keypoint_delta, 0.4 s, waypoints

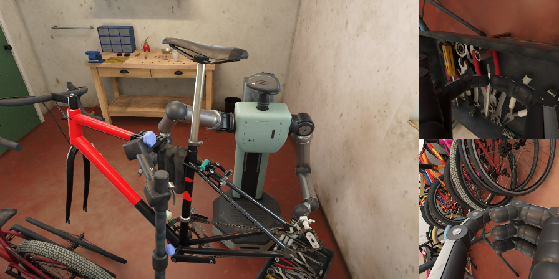R -386 954 1081, -60 63 -50, 11 68 72, 0, tips 0 0 145, 23 11 108, 0 11 108, -23 11 108. L 423 1277 831, -36 84 -39, 56 54 63, 0, tips 0 10 128, 23 -86 142, 0 -7 130, -23 -78 145. Camera 1744, 0 55 83, 100 -1 0

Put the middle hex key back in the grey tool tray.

R500500500500501500500501500t500500500i500500500m500500500r500500500 L498547497504501496505501495t500494497i500500500m500509495r500500500
